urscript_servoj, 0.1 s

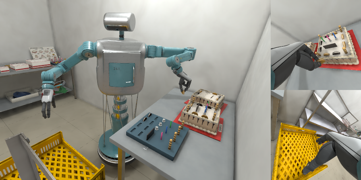R joints -37 45 36 123 54 -57 2, 325 -465 34, 0 0 -100, 100 0 0, 96, tips 15 -12 123, 21 106 124, 4 106 125. L joints 106 79 -106 137 61 -111 135, 353 410 165, 0 -1 -100, -17 -99 1, 0, tips 15 -38 124, 16 -57 125, 6 -45 63. Torso joints 315. Base. Camera 1135 -107 506, -90 20 -38, 19 98 5
servoj([-0.6379, 0.7823, 0.6360, 2.1463, 0.9438, -0.9970, 0.0362]) # right
rq_move(0) # right
set_thumb([0.015, -0.012, 0.123]) # right
set_index([0.021, 0.106, 0.124]) # right
set_middle([0.004, 0.106, 0.125]) # right
servoj([1.8424, 1.3722, -1.8473, 2.3828, 1.0606, -1.9307, 2.3514]) # left
rq_move(255) # left
set_thumb([0.015, -0.038, 0.124]) # left
set_index([0.016, -0.057, 0.125]) # left
set_middle([0.006, -0.045, 0.063]) # left
set_torso([0.315])
set_base([0.000, 0.000, 0.0000])

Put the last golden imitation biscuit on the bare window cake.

servoj([-0.6375, 0.7829, 0.6353, 2.1463, 0.9424, -0.9977, 0.0372]) # right
servoj([1.8420, 1.5368, -1.8231, 2.3598, 1.0308, -1.9460, 2.2897]) # left
set_thumb([0.016, -0.048, 0.121]) # left
set_index([0.018, -0.047, 0.122]) # left
set_middle([0.006, -0.045, 0.062]) # left
set_base([0.000, 0.000, -0.0002])
